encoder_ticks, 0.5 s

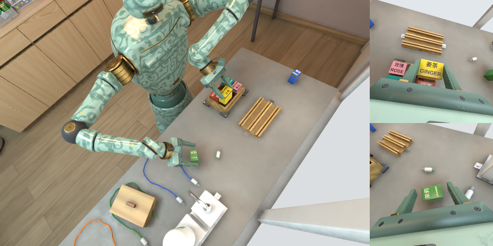R joints 123 76 -121 112 -85 37 -30, 563 -295 76, 50 52 -70, 72 -70 0, 76. L joints 132 11 -111 125 -150 98 90, 505 16 133, 72 0 -70, 0 -100 0, 56. Torso joints 195. Base. Camera 792 -409 870, -40 23 -89, 74 65 -17
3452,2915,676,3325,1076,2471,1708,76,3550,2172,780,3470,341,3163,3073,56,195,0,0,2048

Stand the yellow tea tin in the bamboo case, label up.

3433,2912,672,3322,1071,2447,1712,76,3507,2152,740,3469,283,3163,3113,48,195,0,0,2048
